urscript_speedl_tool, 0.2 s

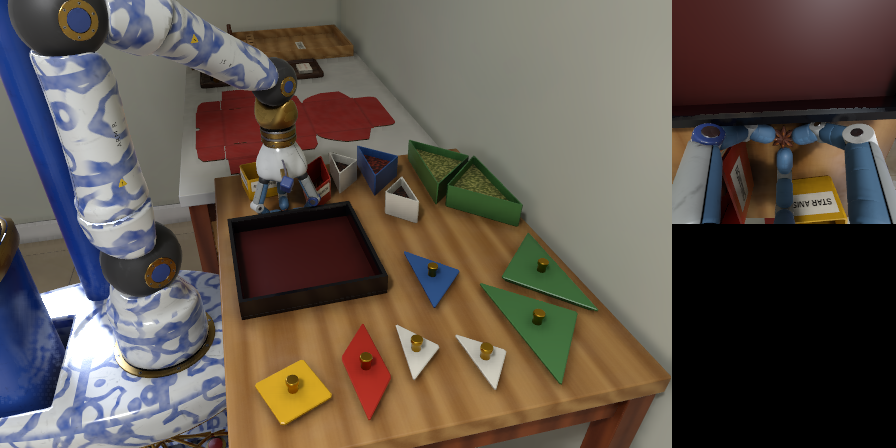R -104 524 803, 0 100 0, -95 0 32, 21, tips 0 -19 132, 15 9 131, -15 10 131. Base. Camera 1384, -1 56 83, 100 2 0

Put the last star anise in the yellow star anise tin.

speedl(in_tool([0.000, 0.000, 0.000, 0.00, 0.00, 0.00]), a=5)
rq_move(245)
set_thumb([0.000, 0.005, -0.001])
set_index([0.000, 0.000, 0.000])
set_middle([0.000, 0.000, 0.000])
set_base([0.000, 0.000, 0.00])
